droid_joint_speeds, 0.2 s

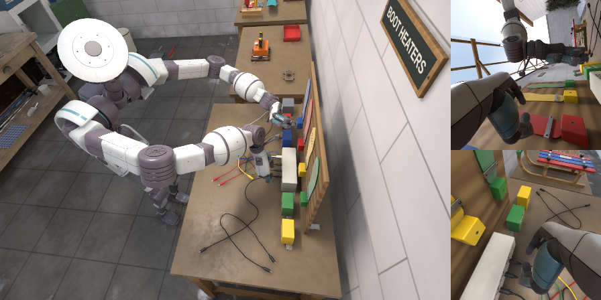R joints 126 14 -116 83 -98 72 -18, 837 59 97, 25 43 -87, 15 -90 -41, 10, tips 24 37 133, 26 80 135, 9 55 89. L joints 79 56 -61 89 22 31 -8, 886 228 255, 93 -36 -6, 26 78 -57, 11, tips 24 -36 133, 26 -80 136, 9 -54 93. Torso joints 445. Base. Camera 993 -601 1127, -32 54 -78, 92 38 -11

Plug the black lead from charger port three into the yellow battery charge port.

[0.03, 0.03, 0.02, 0.08, 0.00, 0.03, 0.04, 0.91, 0.000, 0.000, 0.000, 0.000, 0.000, 0.000, 0.000, -0.004, 0.012, 0.01, 0.00, 0.00, -0.01, 0.00, 0.00, 0.00, 0.91, 0.000, 0.000, 0.000, 0.000, 0.000, 0.000, 0.000, 0.000, 0.000, -0.001, 0.000, 0.000, 0.00]
